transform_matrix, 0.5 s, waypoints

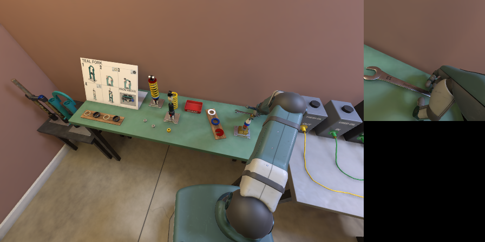R 686 -301 -5, 4 6 -100, 84 -54 0, 18, tips 17 24 106, 17 70 107, 6 43 74. Base. Camera 13 176 798, 60 3 -80, 4 -100 0
matrix: 0.539 0.841 0.041 0.686 0.839 -0.541 0.059 -0.301 0.072 0.003 -0.997 -0.005; gripper: 0.018; thumb: 0.017 0.024 0.106; index: 0.017 0.070 0.107; middle: 0.006 0.043 0.074
base: 0.000 0.000 0.000

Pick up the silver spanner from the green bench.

matrix: 0.541 0.841 0.007 0.694 0.837 -0.540 0.092 -0.285 0.081 -0.044 -0.996 0.024; gripper: 0.013; thumb: 0.017 0.026 0.106; index: 0.017 0.068 0.107
